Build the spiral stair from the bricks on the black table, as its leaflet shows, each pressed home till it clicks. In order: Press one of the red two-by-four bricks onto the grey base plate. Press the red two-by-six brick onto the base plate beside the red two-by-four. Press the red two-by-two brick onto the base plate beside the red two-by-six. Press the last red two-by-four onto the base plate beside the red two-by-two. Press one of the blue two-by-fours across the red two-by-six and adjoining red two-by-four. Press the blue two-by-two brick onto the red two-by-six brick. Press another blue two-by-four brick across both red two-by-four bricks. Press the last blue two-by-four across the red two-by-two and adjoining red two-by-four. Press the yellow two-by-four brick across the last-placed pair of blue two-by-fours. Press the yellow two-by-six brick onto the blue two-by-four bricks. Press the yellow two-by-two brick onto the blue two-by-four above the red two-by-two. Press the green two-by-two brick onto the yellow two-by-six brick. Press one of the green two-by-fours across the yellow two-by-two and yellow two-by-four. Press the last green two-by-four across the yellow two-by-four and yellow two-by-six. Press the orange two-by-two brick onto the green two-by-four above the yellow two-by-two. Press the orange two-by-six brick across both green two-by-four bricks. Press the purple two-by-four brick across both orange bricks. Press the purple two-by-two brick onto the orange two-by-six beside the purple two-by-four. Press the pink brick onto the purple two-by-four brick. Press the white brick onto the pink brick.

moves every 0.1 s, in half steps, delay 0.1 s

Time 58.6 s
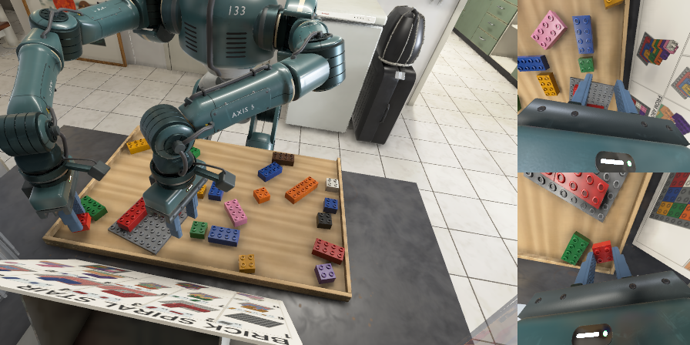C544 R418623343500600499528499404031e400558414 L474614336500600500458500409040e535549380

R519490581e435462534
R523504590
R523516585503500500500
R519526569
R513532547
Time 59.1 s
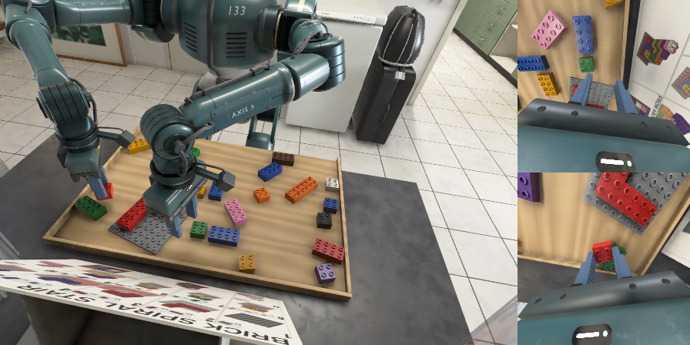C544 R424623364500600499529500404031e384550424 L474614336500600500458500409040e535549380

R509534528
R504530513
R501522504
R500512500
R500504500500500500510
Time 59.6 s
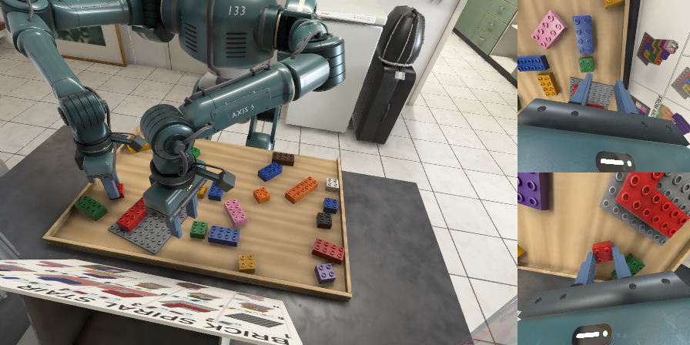C544 R426630369500600500528500404031e381553425 L474614336500600500458500409040e535549380

hold
hold
hold
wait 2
R499486499 L528504500
R499472499 L561506501e554488500
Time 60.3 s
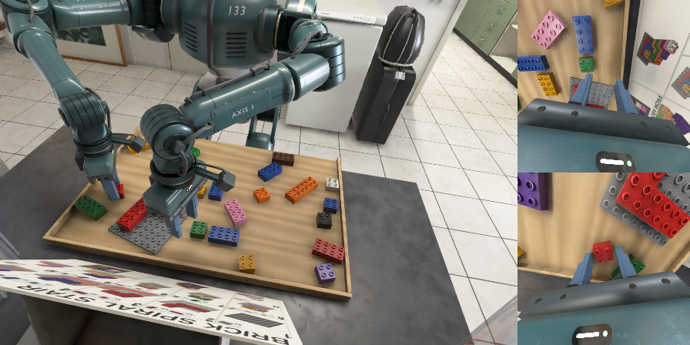C544 R426630369500600500528500404041e381553425 L474614336500600500458500409040e535549380

R503466500 L591506499500498500500
R503470503 L609508501
R501486501 L616510502
R500504500 L616510502503498500500e592500524
L615510501e585500528
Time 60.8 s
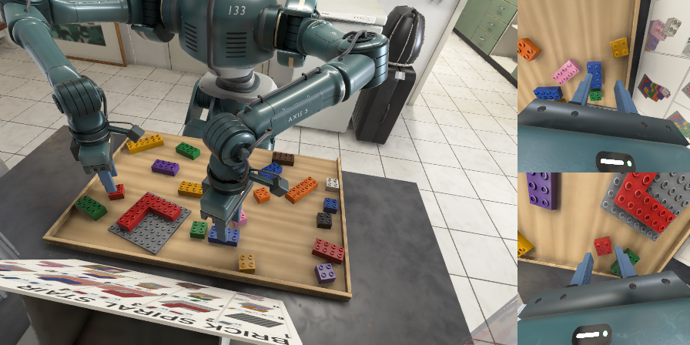C544 R426623369500600500528500404041e381550426 L499616336500600499459499409040e557548382

R500504500 L615510501500498500500e582506531
L616510499e579508536
L613510499501498499500e568508536
L603510501501498499500e558508535
L592512501e547510529
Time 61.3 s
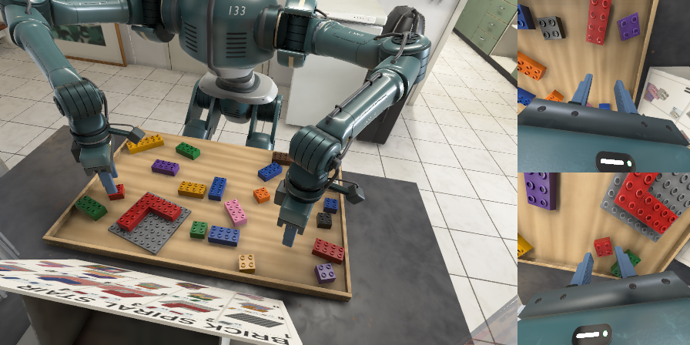C544 R426625369500600500528500404041e381551426 L530619335500600500460500408040e579549391

L569518501500498500500e534512522
L547522498e520510514
L524520498
L507514501
L501508501
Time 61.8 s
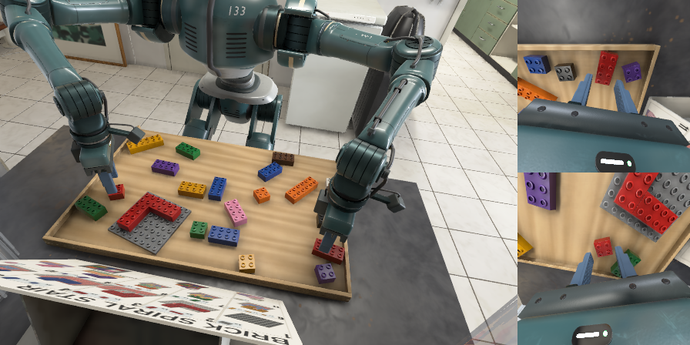C544 R426625369500600500528500404041e381551426 L547623335500600500461500408040e587552397

hold
hold
hold
R500518500
R500534500
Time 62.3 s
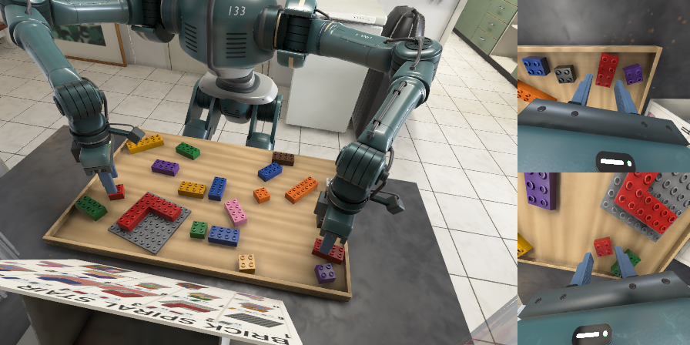C544 R426625369500600500528500404041e381551426 L547624335500600500462500408040e587552397

R500538500
R500530500499500499477
R500516500
R500504500500500500500
hold
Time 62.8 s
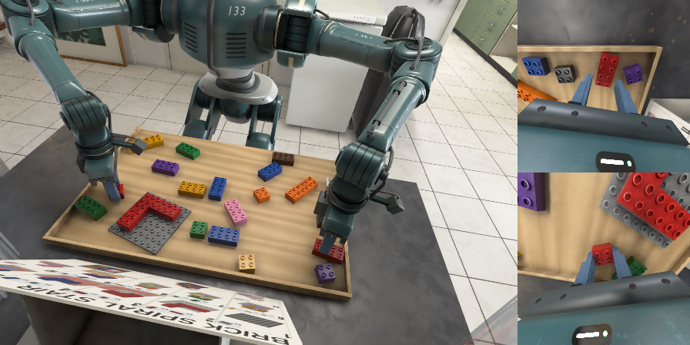C544 R426632369500600500529500404031e381555425 L547624335500600500461500408040e587552397

R500498500
R500490500
R503480497500498500500
R520466486500484500500
R539456471500470500500
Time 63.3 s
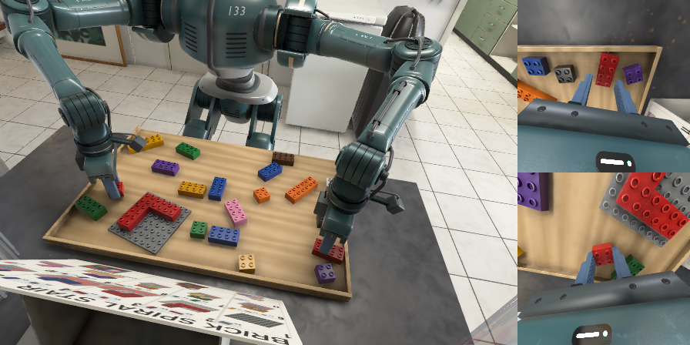C544 R426629369500600500531500405031e381554425 L547624335500600500461500408040e587552397

R559458460500456500500e556482466
R570466452500448500500
R575474447499442501500
R576482449499442499500
R570490452499446499500
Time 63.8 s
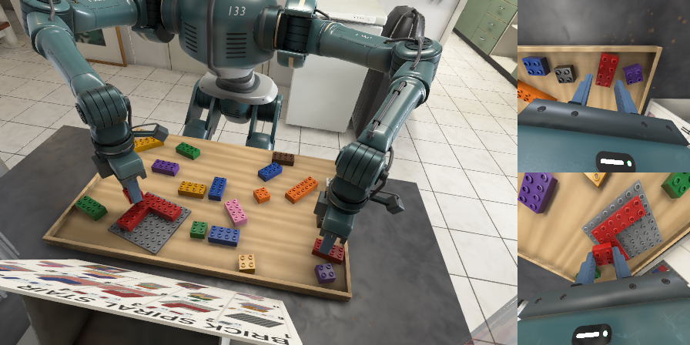C544 R444620356500600500570500429031e397551416 L547624335500600500462500408040e587552397

R562498457499452501500
R546508467499462501500
R532518479499474499500
R517518489499488499500
R506514494
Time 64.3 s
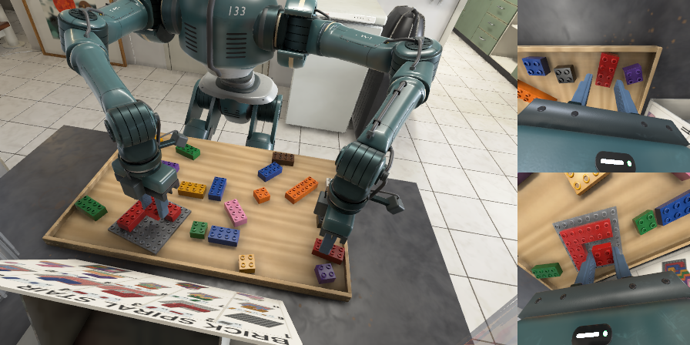C544 R457621347500600500590500457031e416556410 L547624335500600500461500408040e587552397

hold
hold
hold
R501512499 L499518499
R504526499 L497534497
